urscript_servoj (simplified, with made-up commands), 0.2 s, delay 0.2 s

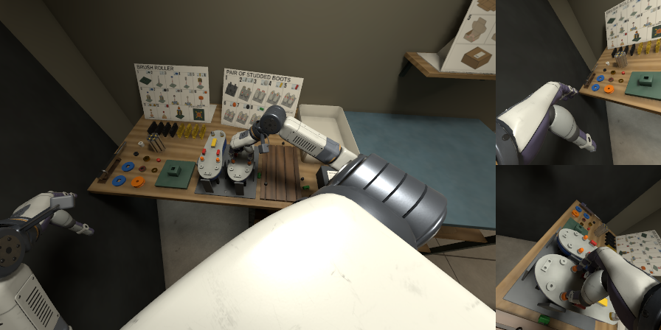R joints 0 51 -2 120 65 -71 -17, 442 -287 146, 1 0 -100, 74 68 1, 30, tips 15 15 125, 15 77 126, 6 43 74, -10 41 66, -22 39 60. L joints 19 18 -10 135 12 -102 28, 494 199 253, 19 -9 -98, -98 -8 -18, 96, tips 15 12 123, 21 -106 124, 4 -106 125, -13 -107 122, -28 -104 102. Torso joints 819. Base. Head -40 54. Camera 103 -44 672, 45 -37 -81, -64 -77 0
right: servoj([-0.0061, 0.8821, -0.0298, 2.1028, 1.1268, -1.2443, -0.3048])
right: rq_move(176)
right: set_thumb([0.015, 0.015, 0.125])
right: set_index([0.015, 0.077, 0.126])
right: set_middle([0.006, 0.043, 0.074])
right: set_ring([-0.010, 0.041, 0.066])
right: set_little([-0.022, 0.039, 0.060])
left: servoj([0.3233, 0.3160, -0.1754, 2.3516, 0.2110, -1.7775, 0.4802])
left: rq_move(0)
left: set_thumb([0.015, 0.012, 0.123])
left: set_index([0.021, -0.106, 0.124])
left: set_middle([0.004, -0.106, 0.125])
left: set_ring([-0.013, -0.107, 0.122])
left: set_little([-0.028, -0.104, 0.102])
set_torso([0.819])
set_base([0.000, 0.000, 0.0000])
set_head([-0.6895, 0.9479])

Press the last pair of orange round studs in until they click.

right: servoj([0.0032, 0.9016, -0.0143, 2.1277, 1.1551, -1.2709, -0.2802])
right: rq_move(189)
right: set_thumb([0.015, 0.021, 0.124])
right: set_index([0.016, 0.078, 0.126])
right: set_ring([-0.010, 0.041, 0.065])
right: set_little([-0.021, 0.039, 0.060])
left: servoj([0.3248, 0.3159, -0.1744, 2.3554, 0.2121, -1.7816, 0.4804])
